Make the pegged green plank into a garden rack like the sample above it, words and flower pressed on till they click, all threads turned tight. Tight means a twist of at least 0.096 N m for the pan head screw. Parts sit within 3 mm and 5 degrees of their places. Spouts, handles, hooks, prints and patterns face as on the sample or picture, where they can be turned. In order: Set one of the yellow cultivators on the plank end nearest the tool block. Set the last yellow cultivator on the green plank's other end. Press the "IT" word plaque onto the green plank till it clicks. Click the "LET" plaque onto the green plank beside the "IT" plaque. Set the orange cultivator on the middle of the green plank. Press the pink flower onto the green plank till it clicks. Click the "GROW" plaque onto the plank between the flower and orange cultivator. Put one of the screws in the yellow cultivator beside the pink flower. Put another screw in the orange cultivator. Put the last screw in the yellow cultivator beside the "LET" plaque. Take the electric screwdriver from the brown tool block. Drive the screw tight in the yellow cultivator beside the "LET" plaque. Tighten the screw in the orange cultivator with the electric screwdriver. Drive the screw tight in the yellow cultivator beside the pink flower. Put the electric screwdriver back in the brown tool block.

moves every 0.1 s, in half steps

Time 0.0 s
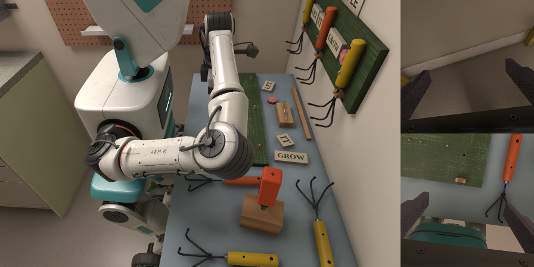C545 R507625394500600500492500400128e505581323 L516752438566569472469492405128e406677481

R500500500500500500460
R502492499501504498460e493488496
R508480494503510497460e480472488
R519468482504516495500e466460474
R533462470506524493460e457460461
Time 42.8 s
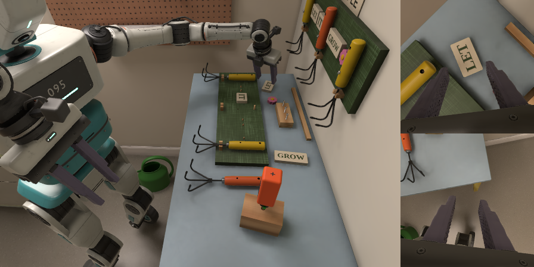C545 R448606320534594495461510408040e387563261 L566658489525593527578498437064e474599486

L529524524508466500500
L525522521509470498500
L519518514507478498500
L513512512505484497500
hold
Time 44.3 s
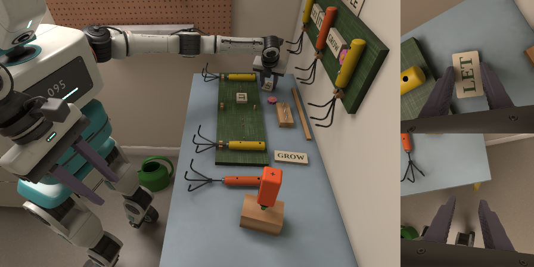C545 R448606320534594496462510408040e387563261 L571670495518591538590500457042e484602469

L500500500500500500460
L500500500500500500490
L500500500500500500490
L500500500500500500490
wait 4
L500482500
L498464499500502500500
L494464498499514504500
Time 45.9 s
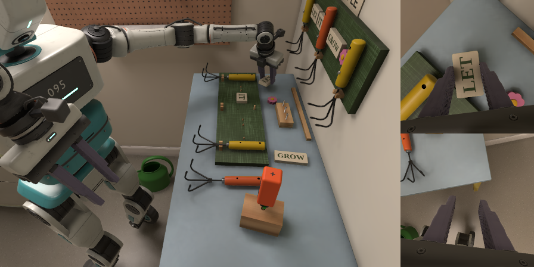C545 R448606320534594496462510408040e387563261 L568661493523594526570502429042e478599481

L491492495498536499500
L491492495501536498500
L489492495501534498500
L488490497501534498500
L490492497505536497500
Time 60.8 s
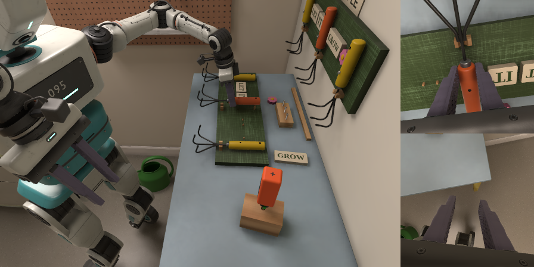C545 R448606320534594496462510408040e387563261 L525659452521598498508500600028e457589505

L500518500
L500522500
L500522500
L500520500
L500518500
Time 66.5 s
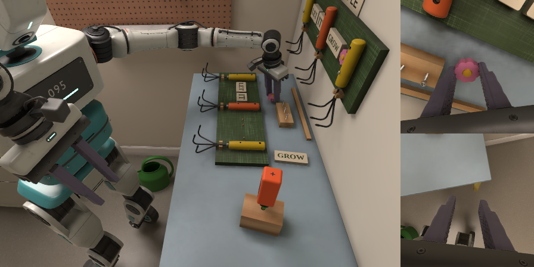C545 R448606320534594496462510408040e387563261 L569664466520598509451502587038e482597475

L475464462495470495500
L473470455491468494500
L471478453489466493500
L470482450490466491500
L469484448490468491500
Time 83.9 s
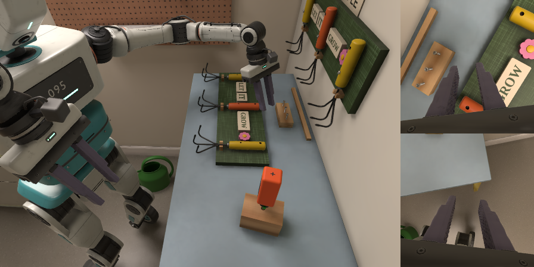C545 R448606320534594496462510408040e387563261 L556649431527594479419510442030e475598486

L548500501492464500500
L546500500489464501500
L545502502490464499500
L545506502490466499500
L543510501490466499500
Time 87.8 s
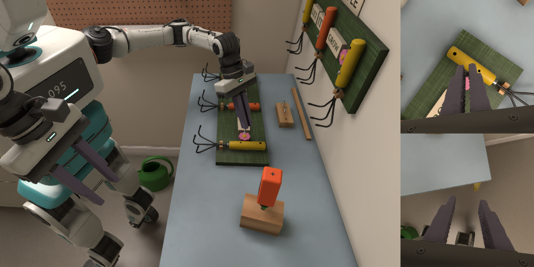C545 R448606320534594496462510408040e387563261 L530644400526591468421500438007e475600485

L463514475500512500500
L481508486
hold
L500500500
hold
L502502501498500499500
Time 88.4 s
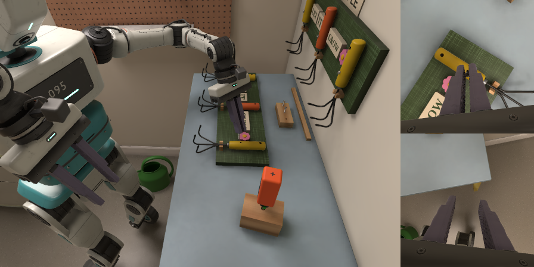C545 R448606320534594496462510408040e387563261 L526646398525591467419500441007e475601485

L507506496493500494500
L510512492491500489500
L505518495494500492500
L502524499
L500530500
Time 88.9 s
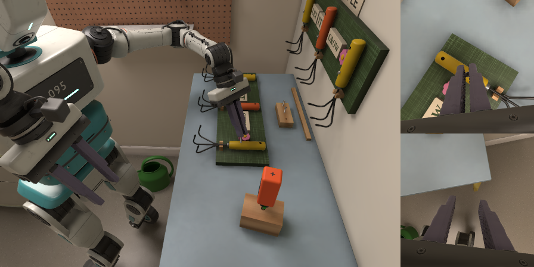C545 R448606320534594496462510408040e387563261 L528650397529588462419502441007e473602488

L500532500
L500530500
L500526500e497500503
L500516500
hold
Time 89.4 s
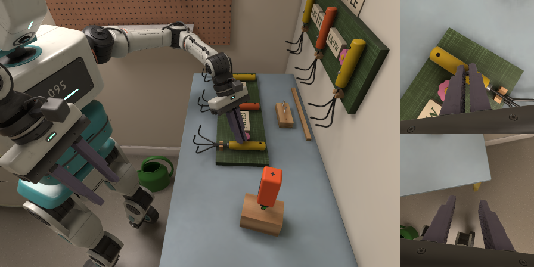C545 R448606320534594496462510408040e387563261 L528657397529588462419502441007e472603488

hold
hold
L502500501501500498513
hold
hold
hold
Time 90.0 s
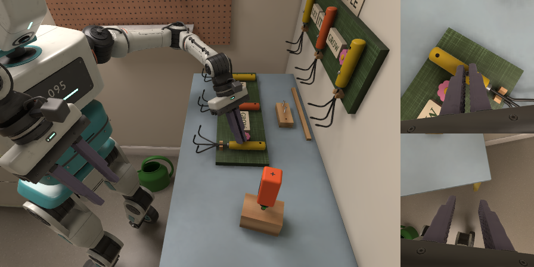C545 R448606320534594496462510408040e387563261 L527657396529588462419502442007e472603488

hold
hold
L498490499
L498472499
L505452505499496502509
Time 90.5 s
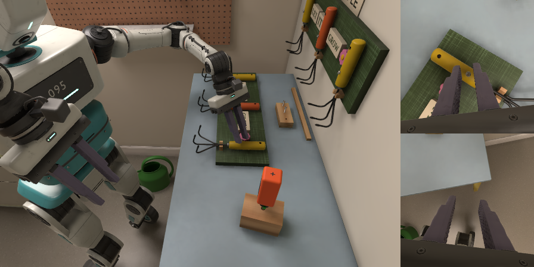C545 R448606320534594496462510408040e387563261 L528654397530588462419502441020e472602488

L515432514501492504500
L530430533503486505500
L549446555504476507500
L564464569506468510500
L569476575506468510500
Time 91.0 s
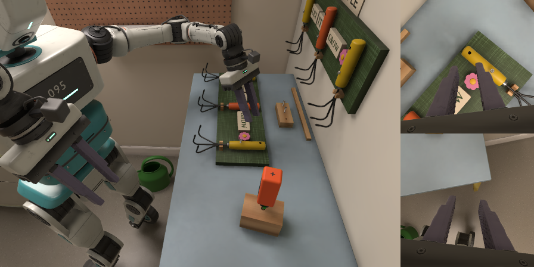C545 R448606320534594496462510408040e387563261 L538639408531590470431499427029e474598487

L570486577504468509500
L572496578504466507500
L572508578505466505500
L572516578505466504500e512490485
L570526577505466504500
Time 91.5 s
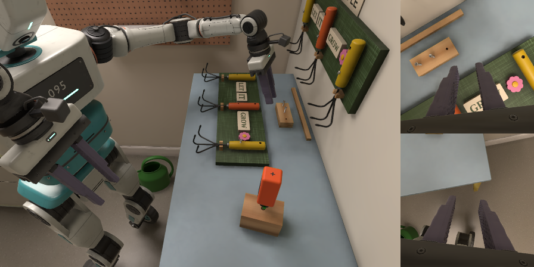C545 R448606320534594496462510408040e387563261 L558639430531594483458498409029e478596483

L569532575503466503500
L566542570503468503500
L561548564504468501500
L548546552504472499500
L534536536504480499500
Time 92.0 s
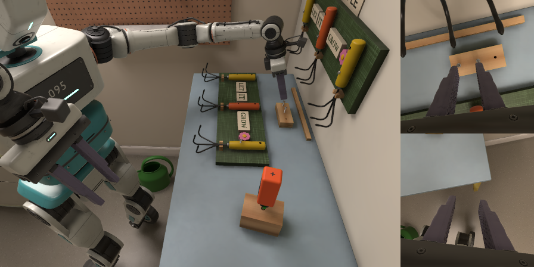C545 R448606320534594496462510408040e387563261 L574650449530595495487499401029e482597474

L521522520504488499500
L510510509
L502502501
hold
hold
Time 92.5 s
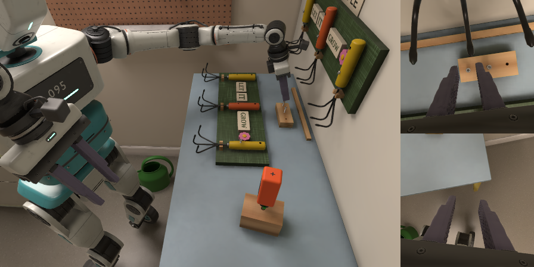C545 R448606320534594496462510408040e387563261 L577653451531595498492501400029e484597472

L504512499498500499500
L507526498
L505532497
L502528499500500500470
L500518500
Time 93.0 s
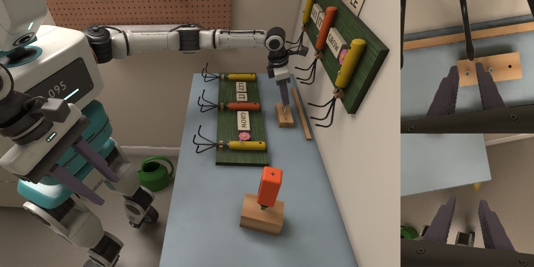C545 R448606320534594496462510408040e387563261 L578659451531595497492500400029e484599470

hold
hold
hold
hold
hold
L500484500
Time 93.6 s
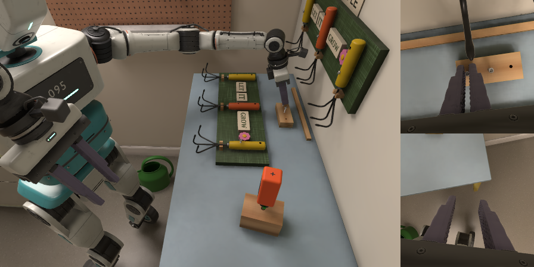C545 R448606320534594496462510408040e387563261 L577660451531595497492500400008e484600470

L500464500
L498438501
L487424501
L456436501
L423458500e455494581
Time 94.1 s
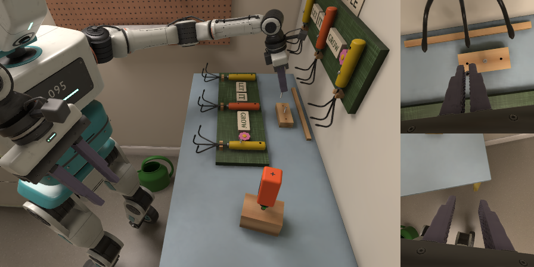C545 R448606319534594496462510408040e387563261 L571643451532595498492500400008e482595475

L404478501e447494587
L398490501e443494580
L398502501e441488573
L399508499e438486566
L405516499
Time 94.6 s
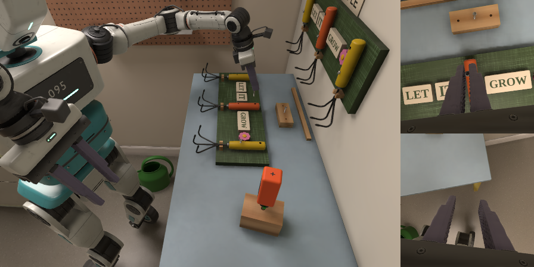C545 R448606320534594496462510408040e387563261 L543642451532595498492500400008e466592497

L413522499499498502500
L434522499
L456518501
L479512501
hold
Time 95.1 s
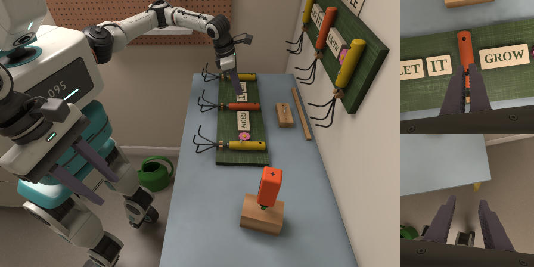C545 R448606320534594496462510408040e387563261 L531646451532595498493500400008e456589505

L500502500499500502500
L500500500
hold
L504504499498500499500
L508512500496500499500
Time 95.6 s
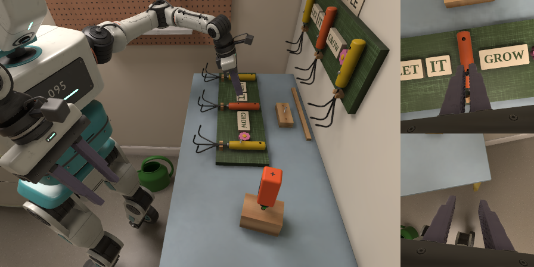C545 R448606320534594496462510408040e387563261 L531647451531595497493499400008e456589505

L506520500
L502526501
L500530500
L502530501
L500528500
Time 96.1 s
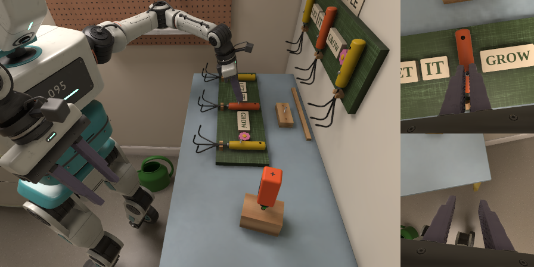C545 R448606320534594496462510408040e387563261 L532654451531595496493498400008e456590505

L500526500
L500516500
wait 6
L502498499
hold
hold
L502498499500500500513
hold
hold
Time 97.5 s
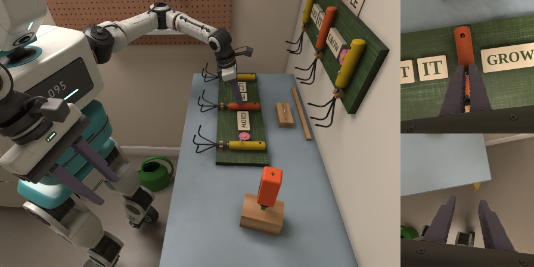C545 R448606320534594496462510408040e387563261 L532657451531595496493498400008e456590505

hold
hold
hold
L498490501
L498472501
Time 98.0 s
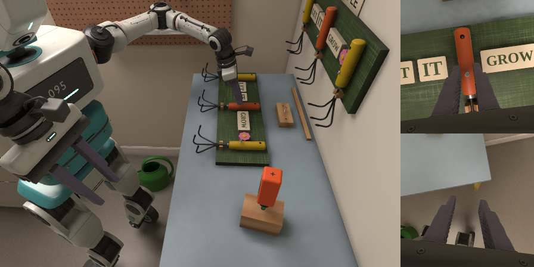C545 R448606320534594496462510408040e387563261 L532656451531595496493498400021e456590505

L515456498500498500509
L542448489500490500500
L569456482500484500500
L591476479502482501500
L602494476502480501500e576522417
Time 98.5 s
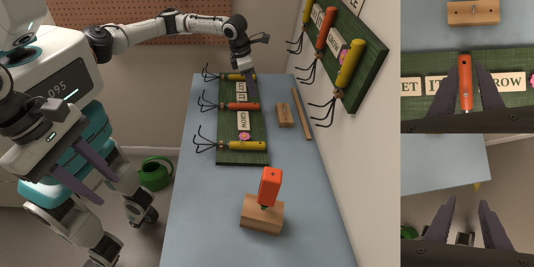C545 R448606320534594495461510408040e387563261 L546645448531595499503498400030e468595495

L604504475502478501500e573512408
L602512476502478499500e563506405
L597522479503480497500
L579528484503484497500
L553532489501488496500
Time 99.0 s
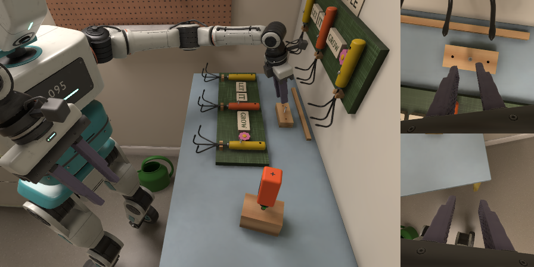C545 R448606320534594495461509408040e387563261 L572649442529596506522500402030e485597468

L528524495501492496500
L512512501
hold
hold
hold
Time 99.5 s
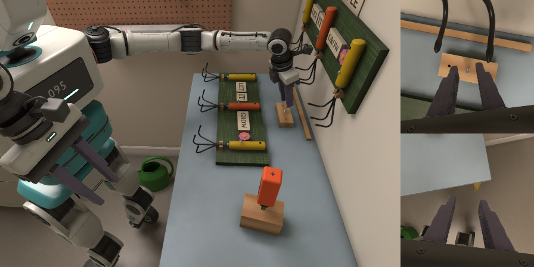C545 R448606320534594496462510408040e387563261 L576653441530595508525500403030e486597464

hold
hold
L500502500
hold
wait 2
L502512501500498500500
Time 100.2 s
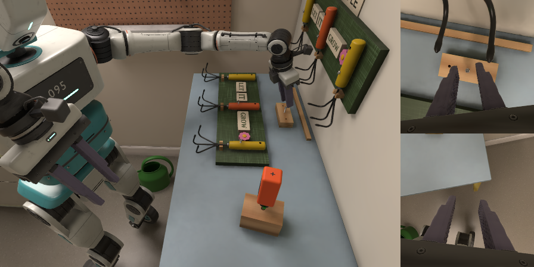C545 R448606320534594496462510408040e387563261 L576653441530595508525500403030e486597464

L506526502
L506532502
L504528501500500500470
L500518500
L500508500
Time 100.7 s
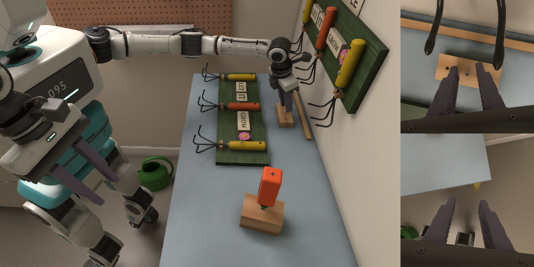C545 R448606320534594496462510408040e387563261 L577660442530595508526500404030e486600463

hold
hold
hold
hold
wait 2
L500480500
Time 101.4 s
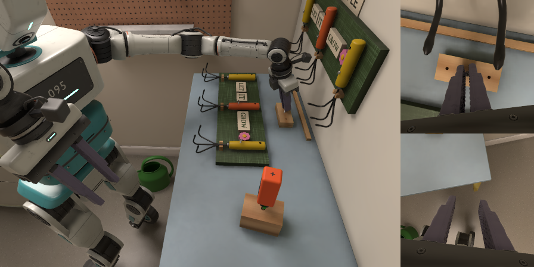C545 R448606320534594496462510408040e387563261 L577660442530595508526500404007e486600463

L499458502
L496434505499496502500
L491422512499492502500
L475438539499480502500
L457466565499470504500
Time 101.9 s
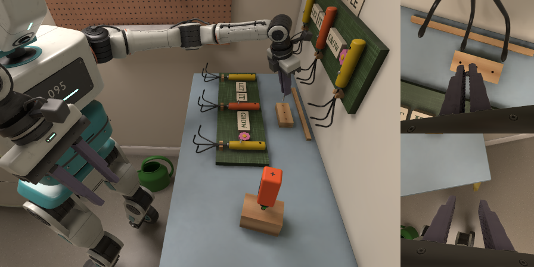C545 R448606319534594496462510408040e387563261 L573643448528595511537500407007e486594466

L450486576496464505500
L450492576496464505500e474494559
L450496576499464504500
L450496578499464502500
L449500579501464502500
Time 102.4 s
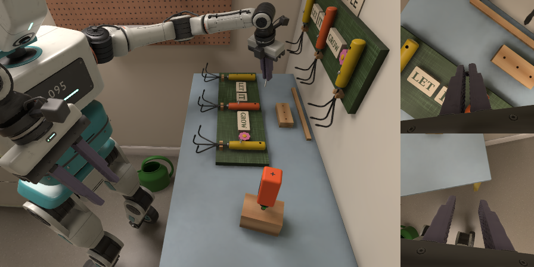C545 R448606320534594496462510408040e387563261 L559641469521596518567499425007e478594483

L448500577501464502500
L448502575501464502500
L450504578502464501500
L450506578502464501500
L450508576502464501500
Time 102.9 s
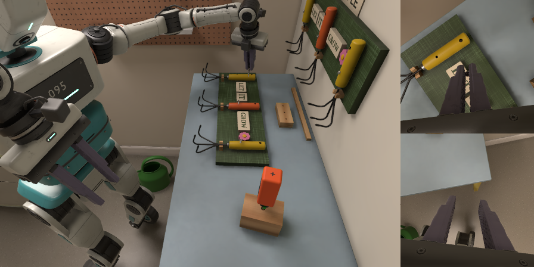C545 R448606320534594496462510408040e387563261 L544642491513596525588501453007e467593496

L453512572502464499500
L457514567502468499500
L467516551502476499500
L479516532502484499500
L490510514502492501500
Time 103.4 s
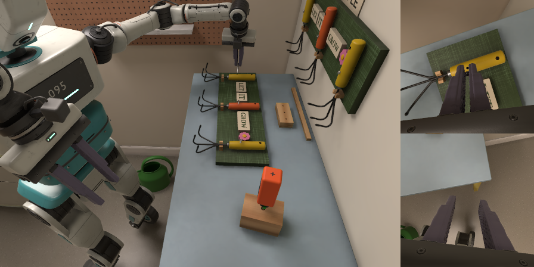C545 R448606320534594496462510408040e387563261 L535646505508595530597500475007e458590504

hold
L500500500
hold
L499500502501500498500
L502506507505500495500
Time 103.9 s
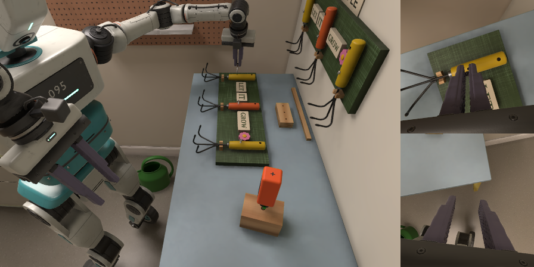C545 R448606320534594496462510408040e387563261 L535646505508595531597499476007e457590504

L503512511508500494500
L502520507
L499526502
L500530500
L501534498500502500500
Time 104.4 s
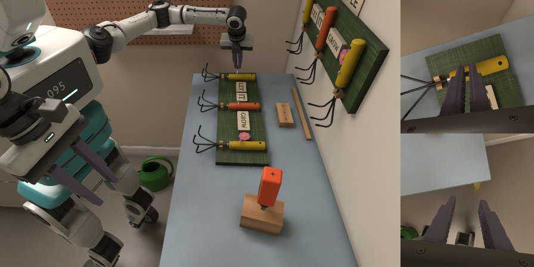C545 R447606319534594496462510408040e387563261 L535650506512593534597497476007e456589505

L500548500
L500558500
L499558504
hold
L499548512
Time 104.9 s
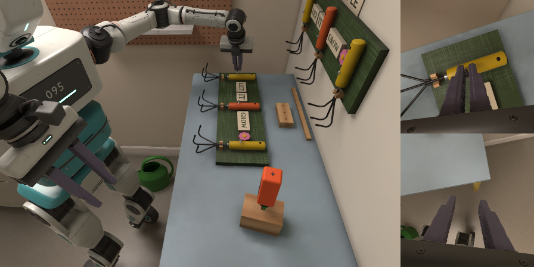C545 R447606319534594496462510408040e387563261 L535651504513593534597496475007e456590505

hold
L498544514
L498536514500500508500
L498524516499500510500
L496514515500498508500
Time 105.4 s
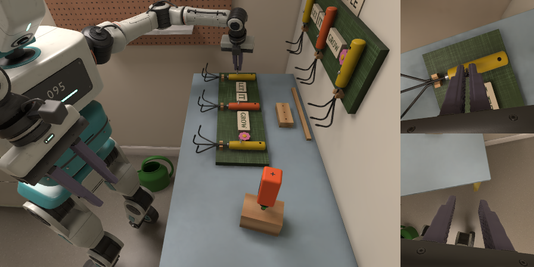C545 R448606319534594496462510408040e387563261 L535651505510594533597498475007e456590505

L496506515500498506500
L495504511
hold
hold
hold
L499500502497500503500
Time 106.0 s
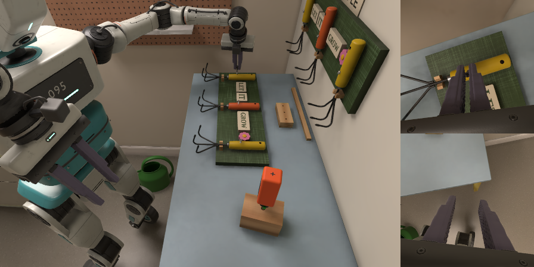C545 R448606320534594496462510408040e387563261 L535651506508594533597500475007e457590505

L499494502495500505500
L501486498488500505500
L499480498486500506500
L499482498486500505500
L501488496491500504500
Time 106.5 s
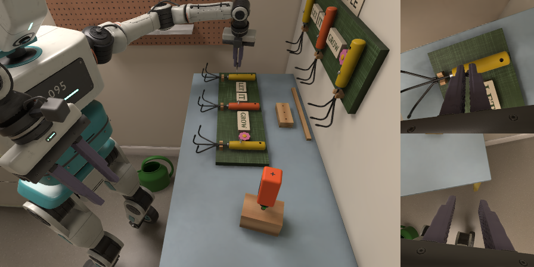C545 R448606320534594496462510408040e387563261 L534648506504597523597502475007e458590503

L501494498
hold
hold
hold
hold
hold
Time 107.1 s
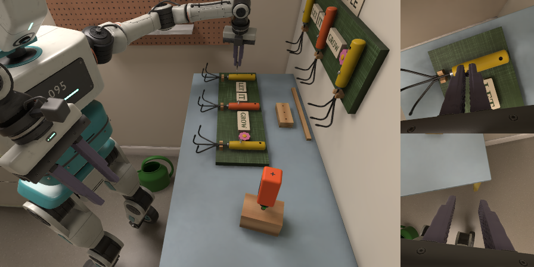C545 R448606320534594496462510408040e387563261 L534647506503598521597503475007e459590503

L502504501496500499500
L504508499493500496500
L502516499
L501526498
L500532500
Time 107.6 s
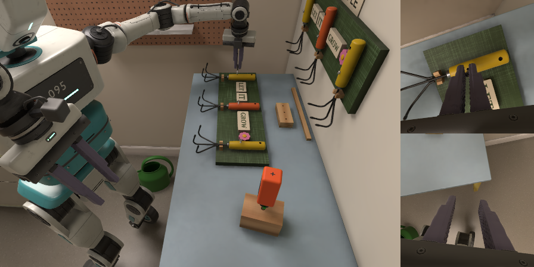C545 R448606320534594496462510408040e387563261 L535651506505598518597500475007e458590504

L500532500
L500534500
L500546500
L500548500
hold
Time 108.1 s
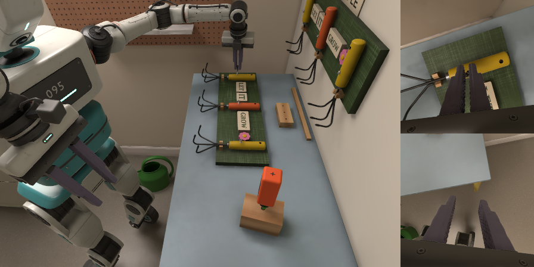C545 R447606319534594496462510408040e387563261 L535652507507598519597498476008e457590504

hold
hold
L500532494
L500520494
L500508494
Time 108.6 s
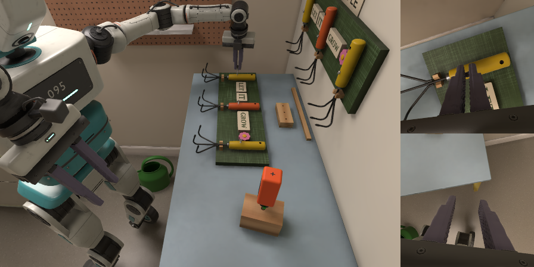C545 R448606320534594496462510408040e387563261 L535652507505598519597499476007e457590504

L498496493
L500490494509502498500
L501486498518500495500
L499490502514500495500
L499498502
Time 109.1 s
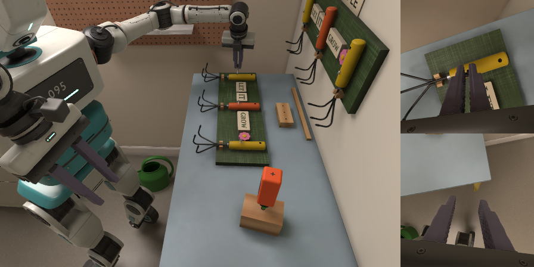C545 R448606319534594496462510408040e387563261 L535650506508596527597499475007e457590504

hold
hold
hold
L500502500508500500500
L500504500515500498500
L500506500
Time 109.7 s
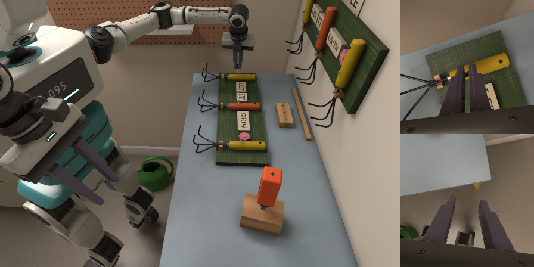C545 R448606320534594496462510408040e387563261 L535650506508594533597500475007e457590504

L500506500
R500500500 L500506500
L500508500502500501500
L500510500
L500508500
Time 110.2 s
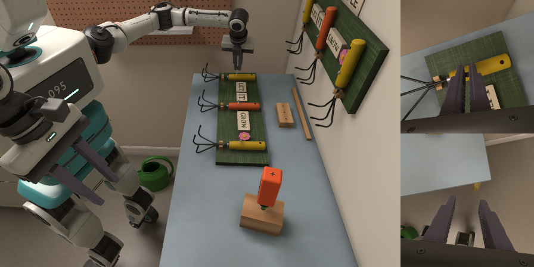C545 R448606319534594496462510408040e387563261 L535652506508594534597501475007e457591504

L500504500
L500502500
hold
hold
L500510500498500499500
